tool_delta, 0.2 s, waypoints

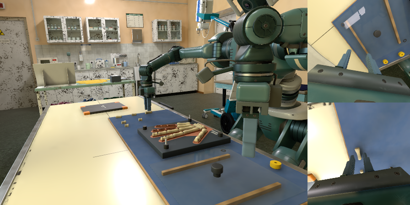R -45 264 1106, 0 100 -1, 44 -1 -90, 24. L 174 165 362, 0 100 0, 41 0 91, 46. Base. Camera 1034, -1 21 98, 100 4 0

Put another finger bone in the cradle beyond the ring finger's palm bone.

R500500504500500501500 L500500500 B500500500
